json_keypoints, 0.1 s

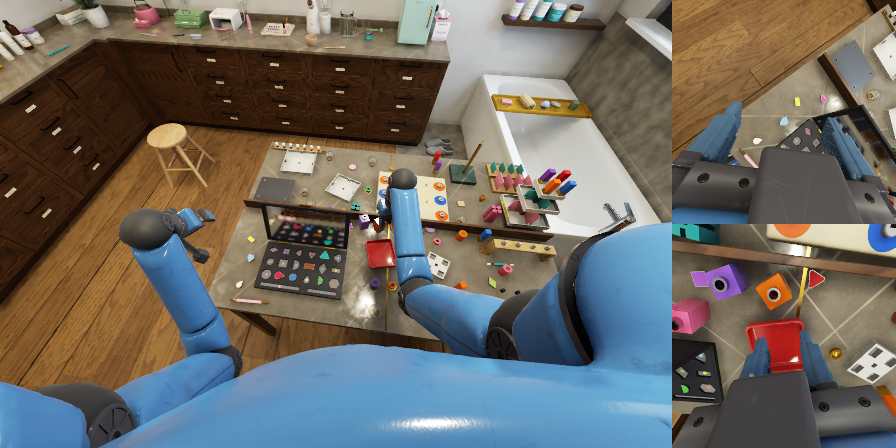R 531 -281 120, 1 1 -100, -3 -100 -1, 36. L 505 302 306, 55 11 -83, 41 -90 15, 94. Base. Camera 99 -12 864, 53 -10 -84, -18 -98 0
{"right": {"points": [530.1, -282.5, 239.5, 531.7, -253.2, 119.8, 530.0, -309.6, 119.2]}, "left": {"points": [438.6, 288.5, 404.6, 528.0, 250.5, 314.1, 481.7, 353.3, 296.9]}, "base": [0.0, 0.0, 0.000]}

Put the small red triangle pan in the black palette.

{"right": {"points": [558.8, -326.0, 235.8, 564.1, -298.3, 115.8, 554.2, -353.8, 115.8]}, "left": {"points": [438.7, 288.3, 404.7, 528.1, 250.3, 314.0, 481.7, 353.1, 297.0]}, "base": [0.1, -0.1, 0.000]}
